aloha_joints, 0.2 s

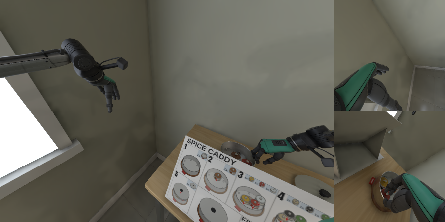R joints -30 123 -29 86 18 51 52, 351 -502 987, 4 2 -100, 53 85 4, 15, tips 15 31 125, 24 61 126, 6 61 126, -10 41 62, -21 39 56. L joints 114 45 -98 97 78 -73 55, 554 151 1237, 0 0 -100, -100 0 0, 96, tips 15 12 123, 21 -106 124, 4 -106 125, -13 -107 122, -28 -104 102. Torso joints 380. Base. Camera 98 -13 1461, 84 -13 -53, -15 -99 0
[1.993, 0.777, -1.717, 1.693, 1.354, -1.282, 0.960, 1.00, 0.015, 0.012, 0.123, 0.021, -0.106, 0.124, 0.004, -0.106, 0.125, -0.013, -0.107, 0.122, -0.028, -0.104, 0.102, -0.526, 2.147, -0.512, 1.509, 0.312, 0.895, 0.914, 0.15, 0.015, 0.031, 0.125, 0.024, 0.061, 0.126, 0.006, 0.061, 0.126, -0.010, 0.041, 0.062, -0.021, 0.039, 0.056, 0.380, 0.000, 0.000, 0.000]

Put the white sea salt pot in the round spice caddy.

[1.991, 0.776, -1.718, 1.691, 1.353, -1.280, 0.959, 1.00, 0.015, 0.012, 0.123, 0.021, -0.106, 0.124, 0.004, -0.106, 0.125, -0.013, -0.107, 0.122, -0.028, -0.104, 0.102, -0.341, 2.186, -0.742, 1.626, 0.424, 0.838, 0.902, 0.14, 0.015, 0.032, 0.124, 0.024, 0.061, 0.126, 0.006, 0.061, 0.126, -0.010, 0.041, 0.064, -0.020, 0.038, 0.057, 0.380, 0.000, 0.000, 0.000]
